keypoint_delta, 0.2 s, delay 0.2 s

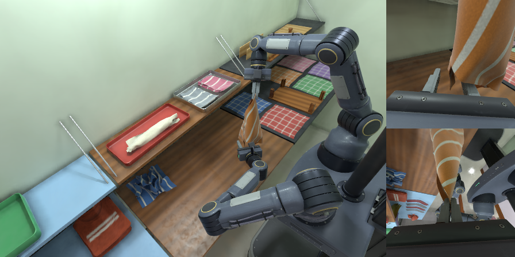R 220 581 793, -13 82 -55, 97 0 -23, 2. L 182 853 770, -13 22 97, 99 0 14, 42. Base. Camera 1013, -7 69 73, 100 10 0

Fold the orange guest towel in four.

R500500500504500499496500501 L500505521492498502493498498 B500500500
